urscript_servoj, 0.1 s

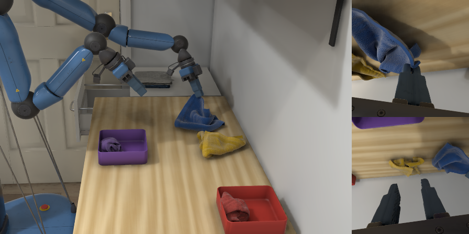R joints -4 3 135 -3 -95 -2, 528 -197 1013, 67 -1 -74, -6 100 -6, 36. L joints -7 54 30 21 -61 -37, 785 57 888, 37 -36 -86, 62 78 -7, 3. Torso joints 665. Base. Camera 453 -1630 1590, 13 89 -43, 99 -12 3
servoj([-0.0674, 0.0534, 2.3493, -0.0518, -1.6642, -0.0358]) # right
rq_move(156) # right
servoj([-0.1239, 0.9457, 0.5292, 0.3706, -1.0607, -0.6398]) # left
rq_move(247) # left
set_torso([0.665])
set_base([0.000, 0.000, 0.0000])

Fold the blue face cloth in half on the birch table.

servoj([-0.0670, 0.0443, 2.3412, -0.0514, -1.6460, -0.0351]) # right
servoj([-0.1239, 0.9640, 0.4747, 0.3779, -1.0280, -0.6556]) # left
rq_move(254) # left
set_torso([0.689])
set_base([0.000, 0.000, 0.0005])
